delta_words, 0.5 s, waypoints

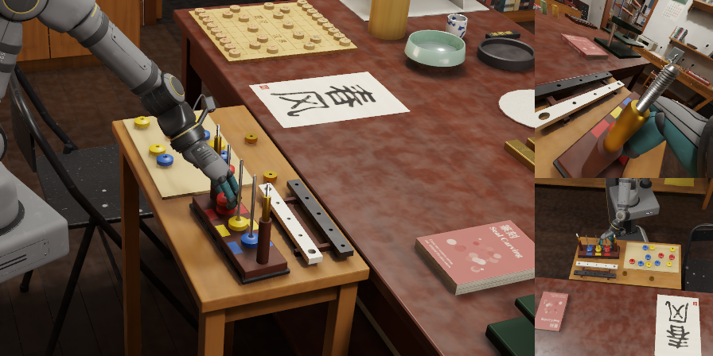R -18 883 1349, 26 95 19, 57 0 -82, 29, tips 13 18 104, 21 59 105, 5 60 105. Base. Camera 944, 3 53 85, 100 -6 0

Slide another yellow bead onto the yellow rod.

R right 0 tipaway 1 cw 1 open 11t500495500i500506500m500505500 B500500500
